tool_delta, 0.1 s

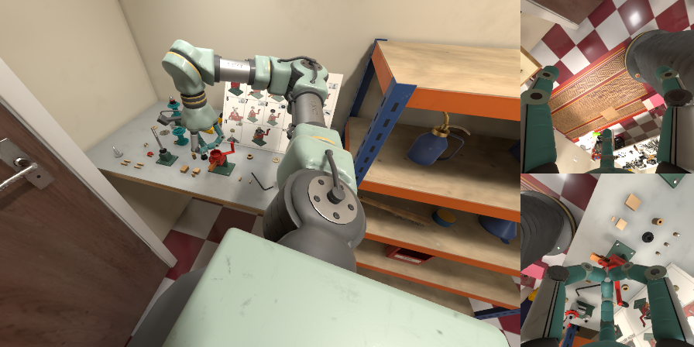R -166 380 465, 0 100 0, 26 0 96, 5, tips 0 -11 132, 10 5 132, -9 5 132. L -418 259 -313, 0 100 0, 37 0 93, 142, tips 0 82 147, 71 -41 147, -71 -41 147. Base. Head -68 46. Camera 502, 0 73 69, 100 0 0

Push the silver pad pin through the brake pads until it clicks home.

R488492517501499502495t500504498i493497495m507497495 L500500500500500500500 E500500
